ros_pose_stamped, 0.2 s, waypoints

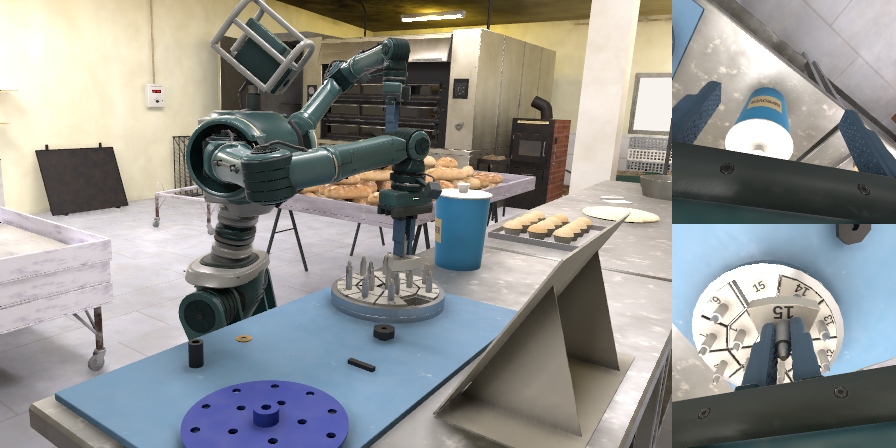R 447 -271 156, -1 0 -100, -60 -80 1, 13. L 356 217 375, 0 0 -100, 0 100 0, 110. Base. Camera 540 -1359 436, -20 96 -21, 98 21 3
right_pose: {position: {x: 0.4468, y: -0.2705, z: 0.1555}, orientation: {x: 0.948, y: -0.319, z: -0.006, w: 0.002}}
right_gripper: {position: 0.0131}
left_pose: {position: {x: 0.3557, y: 0.2173, z: 0.3748}, orientation: {x: -0.001, y: 1.000, z: 0.000, w: 0.001}}
left_gripper: {position: 0.1100}
base: {forward: 0.0000, left: 0.0000, turn_left: 0.000}

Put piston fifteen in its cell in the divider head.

right_pose: {position: {x: 0.4726, y: -0.2539, z: 0.1402}, orientation: {x: 0.966, y: -0.258, z: -0.001, w: -0.001}}
right_gripper: {position: 0.0004}
left_pose: {position: {x: 0.3557, y: 0.2175, z: 0.3748}, orientation: {x: -0.001, y: 1.000, z: -0.001, w: 0.000}}
